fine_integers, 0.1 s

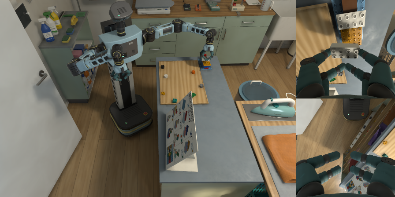R 415 -178 1146, 0 0 -100, 0 100 0, 19, tips 19 -18 109, 19 17 109, -19 17 109, -19 -17 109. L 392 617 978, 16 -14 -98, 62 79 -1, 57, tips 19 34 130, 19 -38 131, -19 -6 124, -19 5 124. Base. Camera 1356 -494 2037, -59 32 -75, 50 86 -3
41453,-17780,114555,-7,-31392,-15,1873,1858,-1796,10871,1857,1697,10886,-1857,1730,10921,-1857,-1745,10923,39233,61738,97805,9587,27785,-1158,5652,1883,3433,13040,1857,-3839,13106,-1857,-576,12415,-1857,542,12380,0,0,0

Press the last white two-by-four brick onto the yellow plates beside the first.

41424,-17778,114561,-6,-31391,-36,1905,1858,-1808,10878,1857,1718,10898,-1857,1738,10912,-1857,-1753,10915,38351,64923,97190,7639,28377,-791,4156,1877,411,12163,1857,763,11406,-1857,484,11853,-1857,-482,11825,-16,7,3
